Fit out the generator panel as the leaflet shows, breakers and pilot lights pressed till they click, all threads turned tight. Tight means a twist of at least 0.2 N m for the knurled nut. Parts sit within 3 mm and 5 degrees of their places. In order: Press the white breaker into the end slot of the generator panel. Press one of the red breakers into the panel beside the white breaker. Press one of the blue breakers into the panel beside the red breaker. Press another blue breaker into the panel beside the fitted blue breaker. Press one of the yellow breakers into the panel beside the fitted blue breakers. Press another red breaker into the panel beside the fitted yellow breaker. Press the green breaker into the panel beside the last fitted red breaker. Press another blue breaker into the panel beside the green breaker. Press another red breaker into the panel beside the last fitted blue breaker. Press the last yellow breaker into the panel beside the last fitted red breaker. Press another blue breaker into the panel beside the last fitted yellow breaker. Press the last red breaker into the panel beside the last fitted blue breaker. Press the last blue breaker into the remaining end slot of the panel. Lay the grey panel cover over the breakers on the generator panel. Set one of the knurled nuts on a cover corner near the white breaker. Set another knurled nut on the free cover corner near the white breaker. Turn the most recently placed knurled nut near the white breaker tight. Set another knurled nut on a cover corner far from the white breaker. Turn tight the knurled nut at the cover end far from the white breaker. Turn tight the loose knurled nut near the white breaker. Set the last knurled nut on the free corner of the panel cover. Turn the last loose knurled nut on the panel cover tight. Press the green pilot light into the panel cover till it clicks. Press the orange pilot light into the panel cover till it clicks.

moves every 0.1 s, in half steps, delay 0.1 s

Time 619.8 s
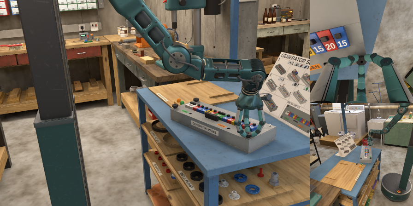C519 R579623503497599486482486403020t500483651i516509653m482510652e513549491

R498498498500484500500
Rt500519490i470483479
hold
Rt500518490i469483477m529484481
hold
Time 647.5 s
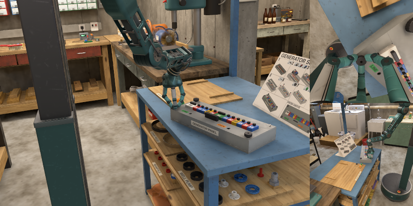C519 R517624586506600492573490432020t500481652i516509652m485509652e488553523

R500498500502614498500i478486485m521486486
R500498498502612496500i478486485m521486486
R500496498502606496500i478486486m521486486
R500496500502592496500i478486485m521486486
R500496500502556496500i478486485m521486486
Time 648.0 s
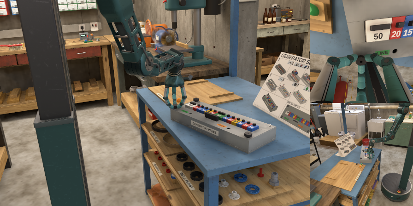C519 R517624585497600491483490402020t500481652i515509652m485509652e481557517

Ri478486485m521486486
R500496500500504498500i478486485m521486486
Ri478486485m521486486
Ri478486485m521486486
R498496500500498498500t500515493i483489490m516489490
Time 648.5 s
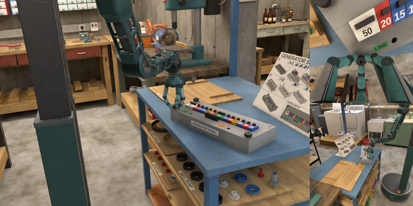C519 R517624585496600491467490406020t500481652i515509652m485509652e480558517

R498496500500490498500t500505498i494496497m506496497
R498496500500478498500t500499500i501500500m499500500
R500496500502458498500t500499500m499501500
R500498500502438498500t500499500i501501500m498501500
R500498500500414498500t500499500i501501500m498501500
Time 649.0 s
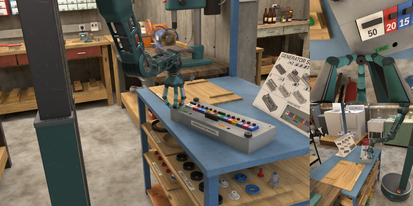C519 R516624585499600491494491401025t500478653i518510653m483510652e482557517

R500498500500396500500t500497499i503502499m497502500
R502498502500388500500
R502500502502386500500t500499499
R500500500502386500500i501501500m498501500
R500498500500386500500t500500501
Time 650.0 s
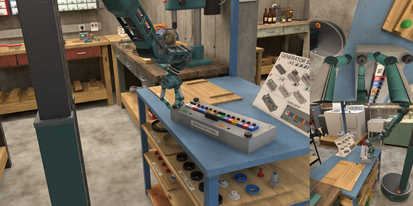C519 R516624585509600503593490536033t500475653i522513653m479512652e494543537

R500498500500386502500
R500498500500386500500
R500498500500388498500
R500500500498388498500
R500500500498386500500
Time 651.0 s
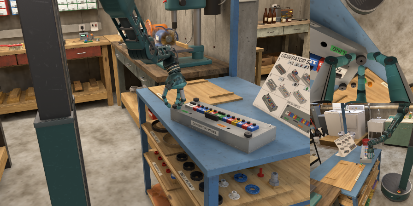C519 R517623585493600506426491567034t500475653i522513653m478513652e483548534

R500500500500386500500
R500500500502386500500
R500500500502388500500
R498500500502388500500
R500500500502388500500
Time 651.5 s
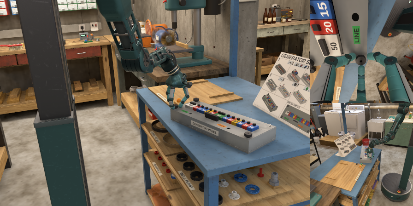C519 R516623586491600497405490471034t500475653i522513653m478513652e479556522

R500500498502396498500
R500500500502412498500
R502500500502446500500
R502500500500478500500
hold
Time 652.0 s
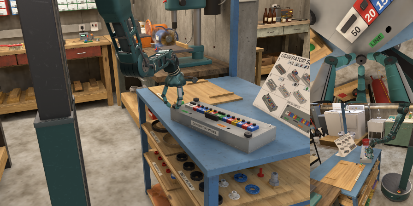C519 R517623586495600493440491421034t500475653i522513653m478513652e479558517

hold
R500500500500502500500t500504500i497498500m502499501
R500502498500506500500t500506500i495497500m504498501
R500502500500510500500t500506500m504498500
R500500500500516500500i495497500m505497500
R500500498500534500500t500500499i495497500m505497500
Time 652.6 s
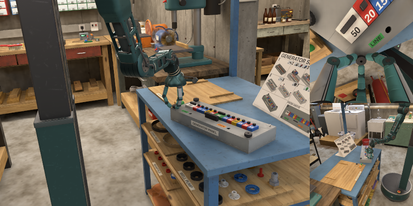C519 R517623586495600493436491424025t500480653i518510653m482511653e479558518

R498500498500554500500i500500499m505497499
R498500498500580502500t500510496i491495495m509495495
R500500498500600502500t500517494i484491491m515491491
R500500498498612500500t500519492i481489490m517490490
R500500498498616500500t500520491i480488488m519488488
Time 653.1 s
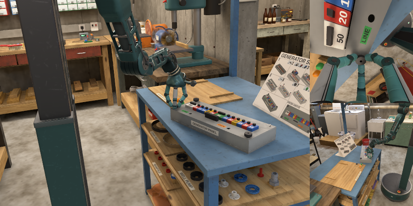C519 R517624586490600499403490478021t500480653i516509652m484509653e479555523

R498500498498616500500t500521489i478487486m522487485
R498500498498614500500t500522489i477486486m523486485
R498500498498614500500t500521489i478486485m523486485
R498500498500614500500i478486485m523486485
R498498498500614500500
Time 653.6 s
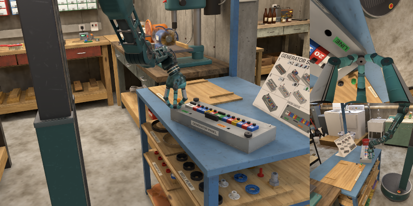C519 R517624586494600507432491572020t500481653i515509652m484509652e484547536

R498498498500614502500
R498498498500614502500
R498498498500614502500i478486486m523486485
R498498498500614502500
R498498498500614502500
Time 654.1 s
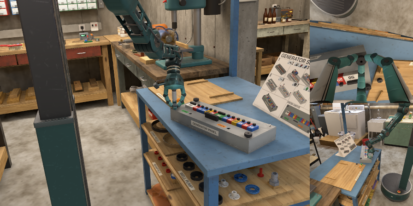C519 R517624586503600509527491596020t500481653i516509652m484509652e493539543

R498498500500614500500i478486486m523485485
R498498500500614500500i478486485m523485484
R498498500502614500500i478485485m522485484
R498498500502614500500i478485486m522485485
R498498500502614500500i478485486m522485485
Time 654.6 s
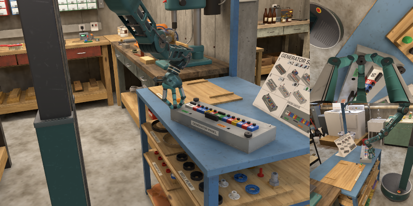C519 R517624586509600501596491527020t500481652i516509652m484509652e495544535

R498498500502614498500i478485486m522485485
R498498500502616498500i477485485m522485485
R500498500502616498500i477485485m522485485
R500498500502616498500i477485485m522485485
R500498500502614498500i478485485m522485485
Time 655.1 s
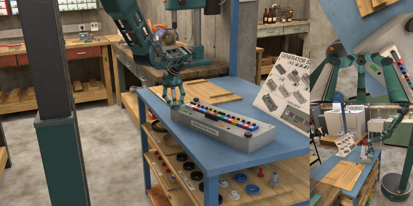C519 R517624586506600492573491432020t500481653i516509652m485509652e488553523

R500498500502614498500i478485485m522485485
R500498498502614496500i478485485m522485485
R500498498500606496500i478485485m522485485
R500498500500592496500i478485485m521485485
R500498500502556496500i478485485m521485485
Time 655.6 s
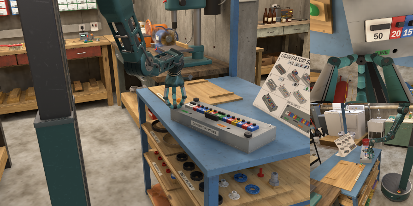C519 R517624586497599490484490402020t500481653i516509652m485509652e481557517

R500498500502522496500i478484485m521485485
Ri478484485m521485485
Ri478484485m521485485
R500498500500498498500t500516493i483488490m516488490
R500498500500490498500t500506498i494496497m506496497
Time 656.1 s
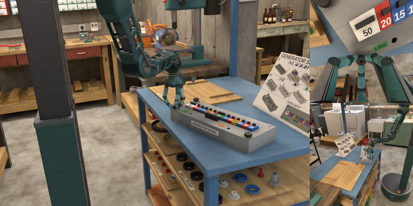C519 R517624586496600491467491406020t500481653i516509652m485509652e480558517

R500498500500478498500t500499500i501500500m499500500
R500498500500458498500t500499500
R500498500500438500500t500499500i501501500m499501500
R500498500500414500500t500499499i501501499m498501499
R500498500500394500500t500496499i504502499m495503500
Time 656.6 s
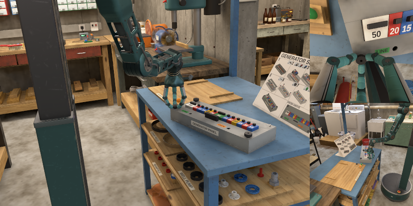C519 R516624585501600490511490401026t500477653i519511653m483510652e483557518

R500498500502386500500t500496499i504502499
R502498500502384500500t500498500i503502500
R502500500500384500500i501501500
R502498502500384500500
R500498500500384502500
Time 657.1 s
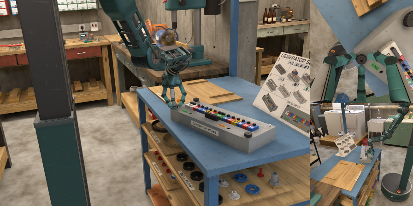C519 R516624585509600496591490459034t500475653i522513652m478512652e491550527

R500500500500384502500
R500500500500384500500
R500498500500386500500
R500498498498384500500
R500500498498384500500
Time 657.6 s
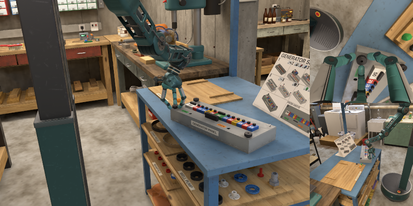C519 R517623585507600506581491558034t500475653i522513652m478512652e495541539

R500500500500384500500
R500498500500384500500
R502498500500384498500
R500500500500384498500
R500502500500384500500
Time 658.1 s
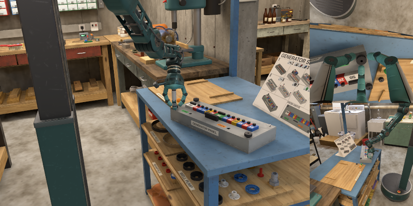C519 R517623585499600509490491599034t500475653i522513652m478512652e489542541

R500500502500384500500
R500500500500384498500
R500500500500386498500
R500500500500394498500
R500500500500408498500
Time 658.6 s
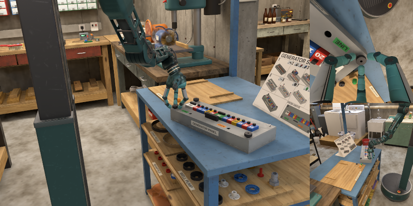C519 R517623586492600504410491544034t500475653i522513652m478512652e482551531

R500500498500444500500
hold
R500502500502498500500
hold
hold
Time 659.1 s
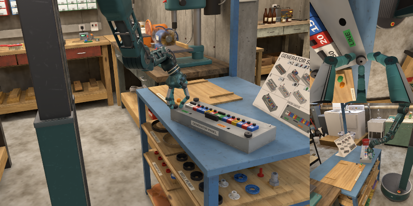C519 R517624585491600502402491520034t500475653i522513652m478512652e480553527

R498500500500502500500t500503500i499499501m502499500
R498500500500504500500t500505500i497498501m504497500
R500500500500510500500t500505500i496498500
R502500500500518500500t500505500i495497500m504497500
R500500500500534500500t500500499i495497500m505497500
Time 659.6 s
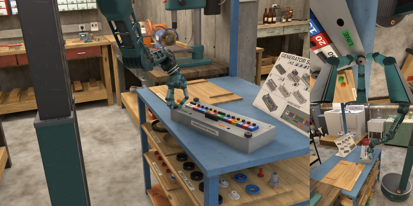C519 R517623585491600503404491527025t500479653i519511653m482510653e480553528

R498500498500548500500i495497500m500500499
R498500498500550500500t500503499i498499499m502499499
R500500498498544500500t500513496i489494494m513492493
R502500500498540500500t500519492i481489488m522487487
R500500500500540502500t500518492i481489488m523486487
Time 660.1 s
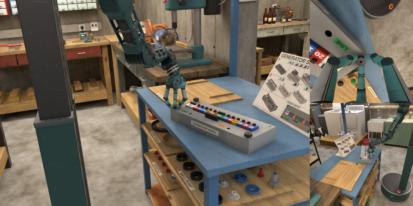C519 R516624585494600505422492562021t500481652i515509652m482510653e483549533

R500498500500538500500m523486487
R500498500500544500500
R500498500500570500500
R500500500502598502500m523486486
R500498500500614502500t500519491i479488487m525485484
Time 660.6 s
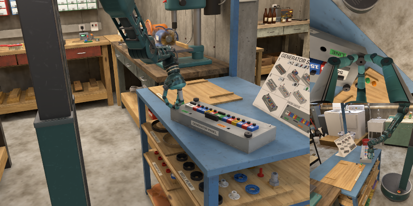C519 R516624585498600509468491594021t500481652i515509652m483510653e487544539

R500498500500616502500t500521489i476487484m528483481
R500498500500616500500t500523487i474485481m530482478
R500498498500618500500i474486482m530481478
R502498498500618502500m530481478
R502498498500618502500m530482479
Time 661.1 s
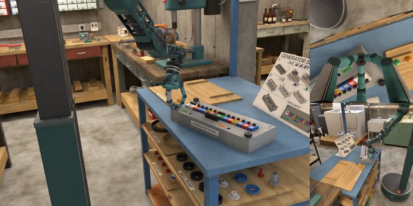C519 R516624586507600506566491575020t500482652i514508652m483510653e494539542

R502498498502618502500
R500498496502618500500
R500498496502618500500i474486482m530481479
R500498498502612500500i473485481m529481478
R500498498502588500500i472485481m528482479
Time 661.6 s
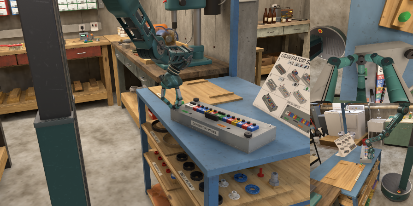C519 R516624586509600497598491482020t500482652i516509652m484509652e493547531

R500500498500474500500i472485481m528482479
Rt500522488i472485481m528482479
Ri472485481m528483480
hold
hold
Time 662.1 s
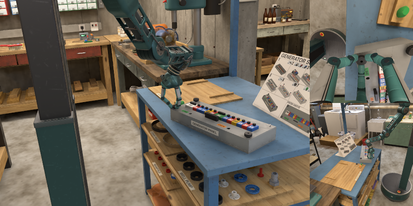C519 R516624586509600498599491493020t500482652i516509652m484509652e494546532

R498498498502514500500
R498498498502530500500
R498498498502536500500
R498498498500536500500i471485481m528483480
R498498498500536500500i471485480m528483480
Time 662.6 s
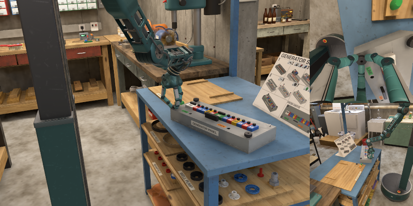C519 R516624586508600497595491470020t500482652i516509652m484509652e492549529

R498498498500536500500
R498498498500532500500
R498498498500526500500
R498498498500516500500
hold
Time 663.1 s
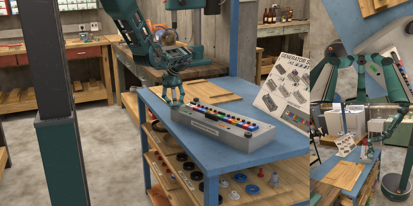C519 R516624586508600496586491450020t500482652i516509652m484509652e490551526

hold
Rt500503497i489495494m510494494
Rt500491498i506503499m494503499
Rt500493497
Rt500492497i506504498m494504498
Rt500494501i508505500m492504501
Rt500497503i505503501m495503501
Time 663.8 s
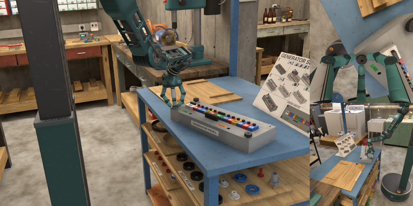C519 R516623585507600495585491449035t500473648i522513650m478512650e490551526

Ri502501502m498501502
Rt500500502m500500501
Rt500500501
hold
hold
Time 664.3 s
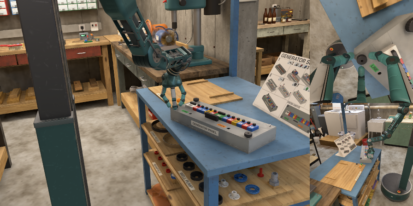C519 R516623585508600495585491449042t500471652i526515652m475514652e490551526

hold
R498500498500502500500 B502500501
R492500496 B505500504
R488500493 B508500507
R484500493 B511500509
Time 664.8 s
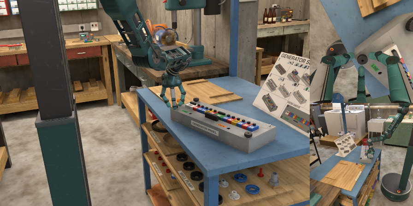C519 R515623586508600495585491449042t500471652i526515652m475514652e490552525

R485500489500502500500 B513500510
R483502487 B514500511
R485500485500504500500 B514500511
R485500485500504500500 B513500511
R489500487500504500500 B512500509
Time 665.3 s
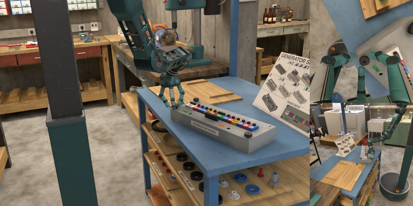C519 R514623586508600496586491450042t500471652i526515652m475514652e492556524

R493500487 B510500507
R499500490500502500500 B506500505
R505500492500502500500
R505500494500504500500
R505498494
